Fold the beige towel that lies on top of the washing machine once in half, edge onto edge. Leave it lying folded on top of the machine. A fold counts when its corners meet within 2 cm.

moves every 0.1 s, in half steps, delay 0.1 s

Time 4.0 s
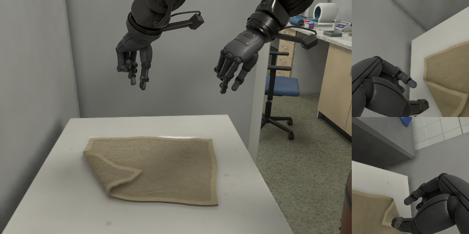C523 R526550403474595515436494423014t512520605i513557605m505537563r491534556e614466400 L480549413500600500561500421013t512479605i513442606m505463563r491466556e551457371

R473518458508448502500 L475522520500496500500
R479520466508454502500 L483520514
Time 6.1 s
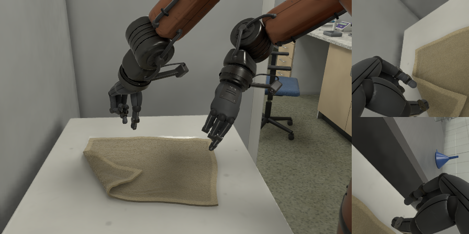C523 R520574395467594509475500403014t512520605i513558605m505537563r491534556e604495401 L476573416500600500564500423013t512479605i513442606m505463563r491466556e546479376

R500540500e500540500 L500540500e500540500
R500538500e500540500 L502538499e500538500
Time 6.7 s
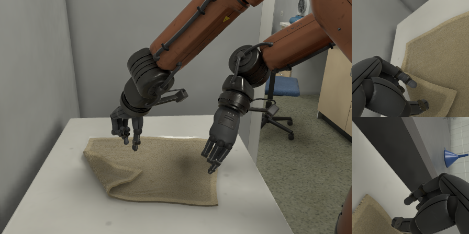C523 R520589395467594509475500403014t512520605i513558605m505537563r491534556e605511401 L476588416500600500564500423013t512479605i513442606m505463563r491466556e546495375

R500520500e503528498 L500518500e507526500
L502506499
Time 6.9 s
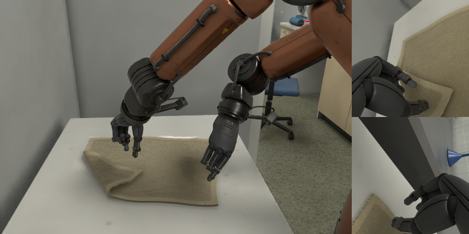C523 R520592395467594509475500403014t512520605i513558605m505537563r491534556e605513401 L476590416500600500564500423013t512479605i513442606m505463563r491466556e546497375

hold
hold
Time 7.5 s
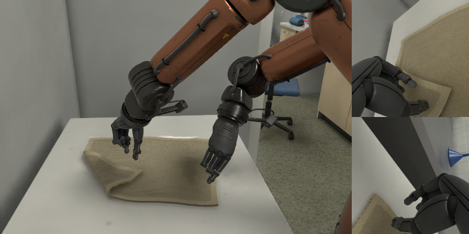C523 R520592395467594509475500403014t512520605i513558605m505537563r491534556e605514401 L476591416500600500564500423013t512479605i513442606m505463563r491466556e546498375

R502532503 L503532498500496500500
R502542503 L502540496500496500500
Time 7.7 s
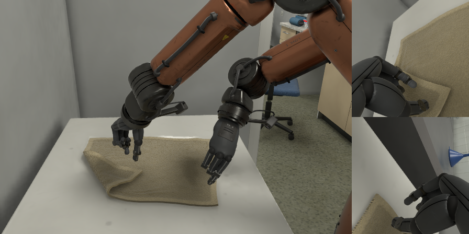C523 R521595395467594509475500403014t512520605i513558605m505537563r491534556e604515401 L476594416500600500565500424013t512479605i513442606m505463563r491466556e545500375

R501542502 L502540496500496500500
R500532500 L503532498500496500500
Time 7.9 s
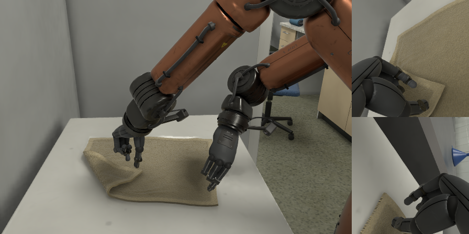C523 R521598395467594509475500403014t512520605i513558605m505537563r491534556e603516402 L476598416500600500565500424013t512479605i513442606m505463563r491466556e544501375

R498522501 L502522499
R498512501 L500514500
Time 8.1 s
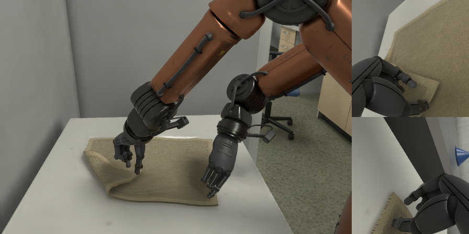C523 R521602395467594509475500403014t512520605i513558605m505537563r491534556e602518402 L476601416500600500567500425013t512479605i513442606m505463563r491466556e542502374

R498508501 L500510500
R498508501 L502508499
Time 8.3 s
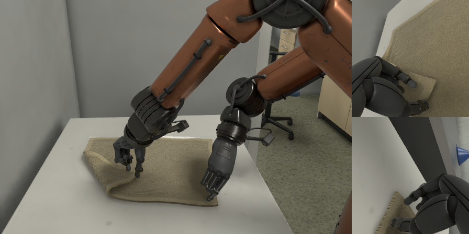C523 R520604396467594509475500403014t512520605i513558605m505537563r491534556e601520402 L476603416501600500567500426013t512479605i513442606m505463563r491466556e541503374

R498508501 L500506500
R497506499 L500506500
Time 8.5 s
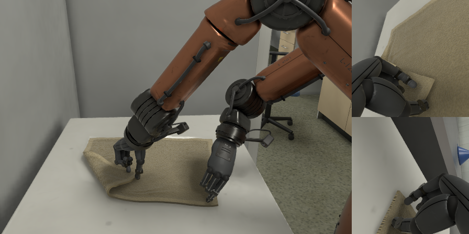C523 R520605396467594509475500403014t512520605i513558605m505537563r491534556e601520403 L476604415501600500567500426013t512479605i513442606m505463563r491466556e540504374

R497504499 L500508500
R500504500
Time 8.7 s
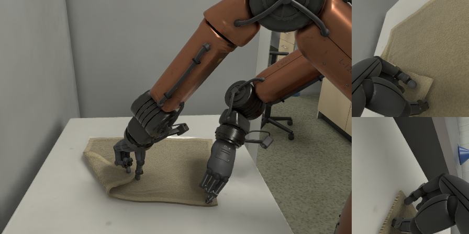C523 R520606396467594509475500403014t512520605i513557605m505537563r491534556e601521403 L476605416500600500567500426013t512479605i513442606m505463563r491466556e540504374

Rt501501499
hold
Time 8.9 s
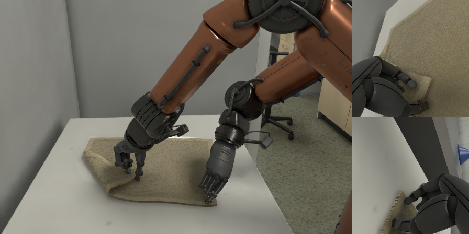C523 R520606396467594509475500403014t512521605i513557605m505537563r491534556e601521403 L476605416500600500567500426013t512479605i513442606m505463563r491466556e539504373

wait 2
R500504500 L502504499i500500499
R500506500 L500506500
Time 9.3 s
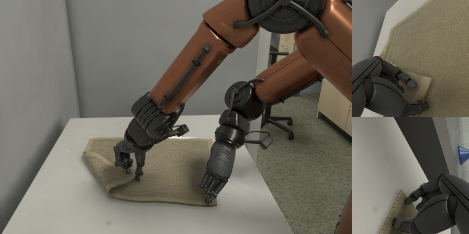C523 R520606396467594509475500403014t512521604i513558605m505537563r491534556e601521403 L476605416500600500567500426013t512479605i513442606m505463563r491466556e539504373

R498508501 L500506500
L502506499
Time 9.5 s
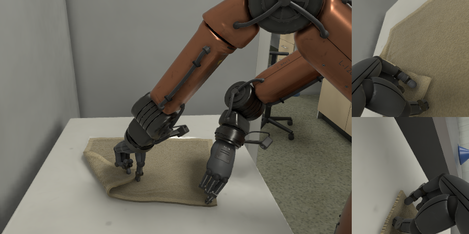C523 R520606396467594509475500403014t512521604i513557605m505537563r491534556e601521403 L476606416500600500567500426013t512479605i513443605m505463563r491466556e539505373

Rt501500501 L502508499
R500508500
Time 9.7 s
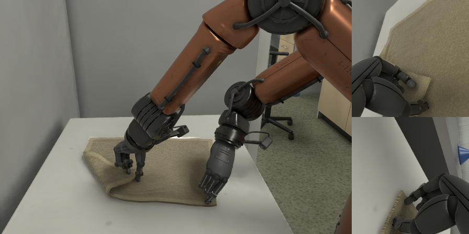C523 R519606396467594509475500403013t512521604i513557605m505537563r491534556e601521403 L476606416500600500567500426013t512479605i513442605m505463563r491466556e539505373

Li500499501
Lt501495499i501502500m500500499r500500499
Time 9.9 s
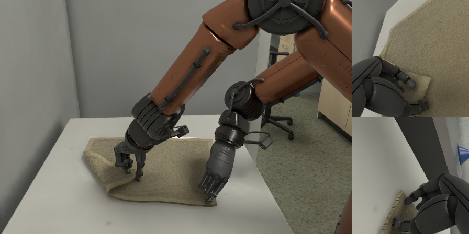C523 R520606396466594509475500403013t512521605i513557605m505537563r491534556e601521403 L476606416500600500567500426013t512479605i513442605m505463563r491466556e539505373

Lt501490498i501506499m500500497r500500498
Lt501489497i501508498r500500497
Lt500493498i500506499m500500497
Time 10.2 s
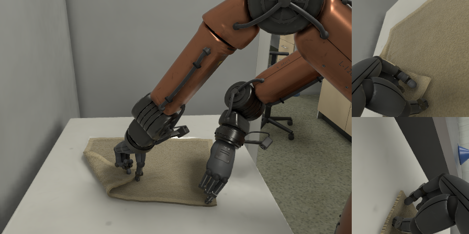C523 R519606396466594509475500403013t512521605i513557605m505537563r491534556e601521403 L476606416500600500567500426007t513474604i513444604m505463561r491466555e539505373

Lt500498500i500502500m500500497r500500498
Ri500501500 Lt500502501i500498501r500500498
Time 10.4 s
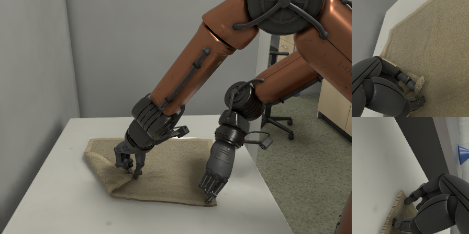C523 R519606396467594509475500403013t512521605i513557605m505537563r491534556e601521403 L476606416500600500567500426001t513470602i513448603m505463560r491466553e539505373

Lt500503501m500500497r500500498
Rt501505500i500496500 Lt500500501i500500501m500500499r500499498
Lt500495499i500504500
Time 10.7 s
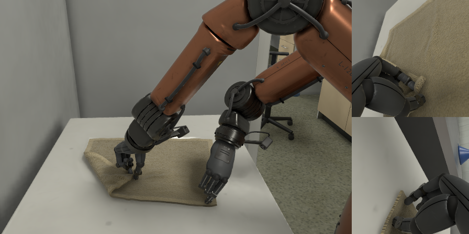C523 R519606396466594509475500403013t512521605i513557605m505537563r491534556e601521403 L476606416500600500567500426003t513471603i513447604m506463557r491466552e539505373

Rt500506500 Lt501489497i501509498m500500499r500499498
Rt501506500i501495500 Lt501489496i502510497m500500498
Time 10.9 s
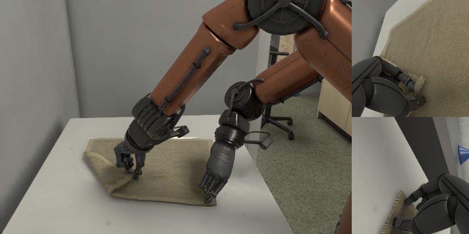C523 R519606396466594509475500403011t512523605i512556605m505537562r491534556e601521403 L476606416500600500567500426002t513470604i513448604m506463557r491466551e539505373

R500508500t501506500i501495500 Lt501491497i502509497r500499498
Rt501506500 Lm500500498r500499498
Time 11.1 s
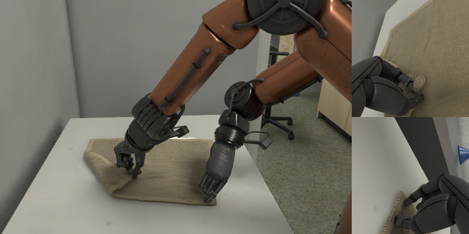C523 R519606396466594509475500403007t511526605i513554605m505537562r491534556e601521403 L476606416500600500567500426000t514467603i514450604m506463556r491465550e539505373

Rt501506500i500494500 Lm500499498
Rt501506500 Lr500499498
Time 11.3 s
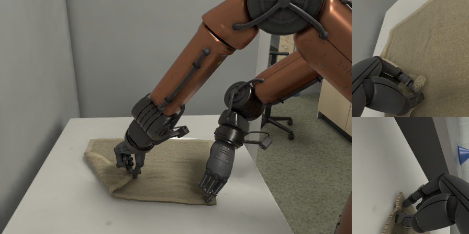C523 R519606396466594509475500403002t511529605i513552606m505537562r491534556e601521403 L476606416500600500567500426000t514466603i514451604m506463554r491464548e539505373

Rt502507500i501494500 Lt500492497
Rt501507499i501493499 Li501509497
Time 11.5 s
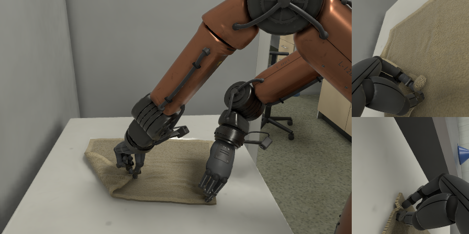C523 R519606396466594509475500403000t511532605i513550606m505537562r491534556e601521403 L476606416500600500567500426000t514466603i514451604m506462553r491464547e539505373

Rt501508499i501492499
Ri501494498
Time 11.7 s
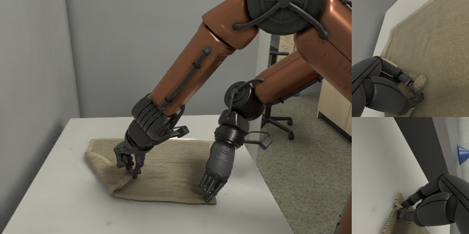C523 R519606396466594508475500403000t512533606i513549606m505537562r491534556e601521403 L476606416500600500567500426000t514466603i514451604m506462553r491464547e539505373

Rt502512496i502489496m500500499r500500498
Rt502519494i503482494m500500497
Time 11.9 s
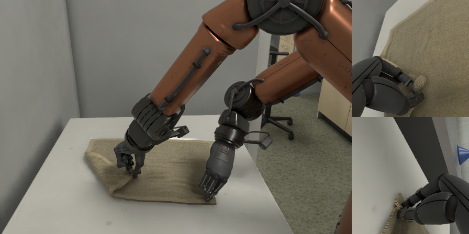C523 R519606396466594508475500403000t511534606i513548607m505537562r491534556e601521403 L476606416500600500567500426000t514466603i514451604m506462553r491464547e539505373

R501508502t503520493i504479493r500500497 L500504500
R501494504t503520493m500500497 L500496500
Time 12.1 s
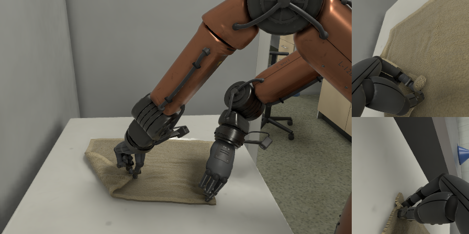C523 R519606396466594508475500403000t511535606i513548606m505537562r491534555e601521403 L476606416500600500567500426000t514466603i514451604m506462553r491464547e539505373

R501476509t503521492i504480492m500500497r500500498 L500484500
R500458514r500500498 L502472503
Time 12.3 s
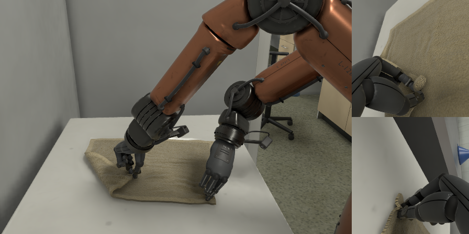C523 R519605396467594509475500403000t511534606i513546606m505537560r491534553e601521403 L476605416500600500567500426000t514466603i514451604m506462553r491464547e539504373

R502450520m500500497r500500498 L502464506
R501460523r500500498 L501468509
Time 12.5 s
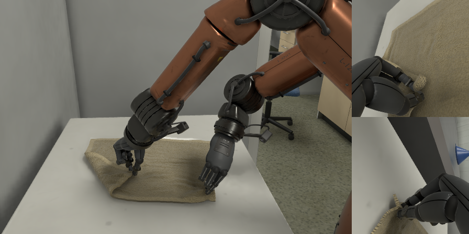C523 R519599398467594509475500403000t511535606i513547606m505537558r491534552e603518403 L476602416500600500567500426000t514466603i514451604m506462553r491464547e542502374

R499472520m500500497r500500498 L500480510
R500486510r500501498 L499490506
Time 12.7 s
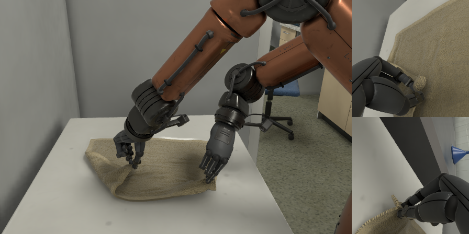C523 R520596400467594509475500403000t511535606i513547606m505537556r491534551e603517404 L476599417500600500567500426000t514466603i514451604m506462553r491464547e543501375

Rm500500498r500501498
Rm500501498r500501498
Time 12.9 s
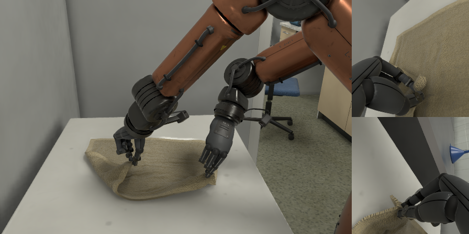C523 R519595401467594509475500403000t511535606i513547606m505537555r491534550e603516404 L476598418501600500567500426000t514466603i514451604m506462553r491464547e544501376

Rr500501498
hold
L500500500501498502500
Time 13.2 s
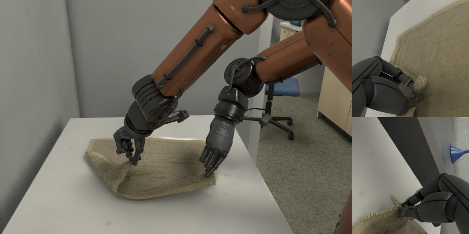C523 R519595401467594509475500403000t511535606i513547606m505538553r491536548e603516404 L476598418500600500567500426000t514466603i514451604m506462553r491464547e544501376

R501498502 L501498502
R501494502 L501494502503496501500
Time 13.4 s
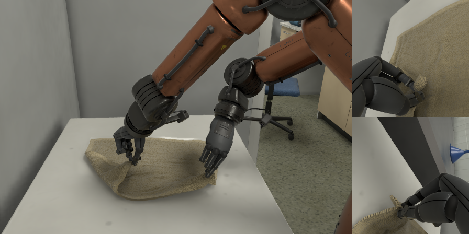C523 R519595401467594509475500403000t511535606i513547606m505538553r491536547e603516404 L476598418500600500567500426000t514466603i514451604m506462553r491464547e544501375

R502490506 L500490507504492499500
R501486509 L497488509506486498500
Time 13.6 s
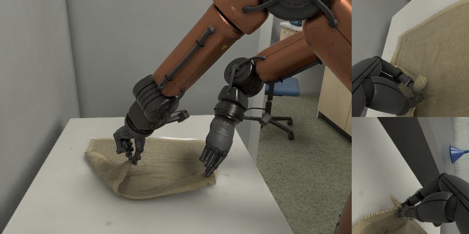C523 R520594402467594509475500403000t511535606i513547606m505538553r491536547e604516405 L476597418500600501568501427000t514466603i514451604m506462553r491464547e544500375

R501484516 L493486515509482499500
R502482520 L490486517510478500500
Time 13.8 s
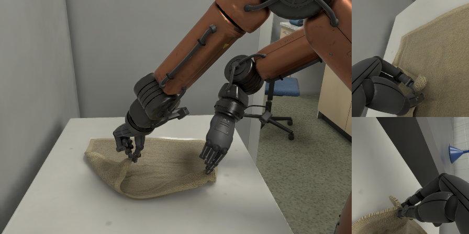C523 R520592403467594509475500403000t511535606i513547606m505538553r491536547e604515405 L476596419500600504573503432000t514466603i514451604m506462553r491464547e545500375

R504480527 L485484520513474501500
R504480531 L483484524516472501500
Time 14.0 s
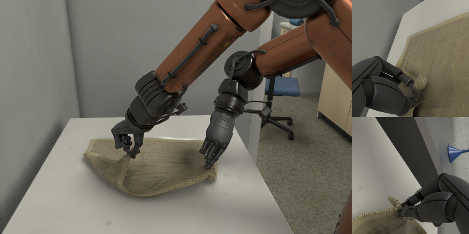C523 R520591405467594509475500403000t511535606i513547606m505538553r491536547e604515406 L475595421500600507577505437000t514466603i514451604m506462553r491464547e545500375

R504482531 L481486522516472501500
R503484529 L483490521513472498500e483512473
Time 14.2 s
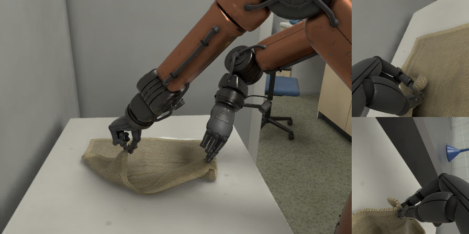C523 R520589408467594509475500403000t511535606i513547606m505538553r491536547e605514408 L473593424499599513584508446000t513466603i514451604m506462553r491464547e544500374

R503486532 L481490522514472500500e477518467
R505490535 L478488525517470500500e476520473
